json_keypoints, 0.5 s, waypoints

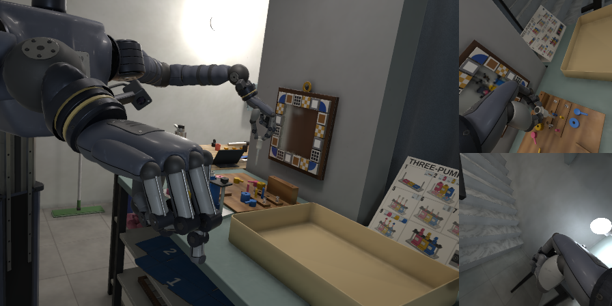R 688 -332 295, 43 1 -90, 90 -1 43, 0, tips 21 44 80, 18 47 124, 6 44 75, -10 40 66, -22 39 60. L 371 586 243, 0 0 -100, -93 -37 0, 11, tips 15 -32 124, 23 -58 125, 6 -60 126, -10 -43 56, -22 -42 51. Base. Camera 839 -593 456, -43 88 -22, 88 46 12
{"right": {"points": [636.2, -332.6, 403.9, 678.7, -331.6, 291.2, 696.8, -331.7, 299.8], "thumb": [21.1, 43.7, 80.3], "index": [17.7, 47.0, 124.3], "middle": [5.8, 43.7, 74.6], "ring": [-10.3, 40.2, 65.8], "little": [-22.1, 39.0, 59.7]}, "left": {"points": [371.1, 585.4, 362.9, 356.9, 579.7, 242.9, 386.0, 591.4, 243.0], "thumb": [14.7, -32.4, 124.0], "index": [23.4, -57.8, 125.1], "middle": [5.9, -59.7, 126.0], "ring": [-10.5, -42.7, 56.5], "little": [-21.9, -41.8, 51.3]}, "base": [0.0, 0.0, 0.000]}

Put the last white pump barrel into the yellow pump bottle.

{"right": {"points": [636.5, -332.6, 404.0, 678.9, -331.6, 291.3, 697.0, -331.7, 299.9], "thumb": [21.1, 43.9, 80.0], "index": [17.5, 47.7, 124.8], "ring": [-10.3, 40.2, 65.7], "little": [-22.5, 38.3, 60.0]}, "left": {"points": [320.5, 521.0, 369.4, 310.6, 522.3, 249.4, 330.2, 518.1, 249.4], "thumb": [15.2, -42.3, 121.1], "index": [22.8, -53.4, 123.3], "middle": [5.6, -52.7, 122.7], "ring": [-10.7, -43.0, 56.2], "little": [-21.4, -41.4, 51.9]}}
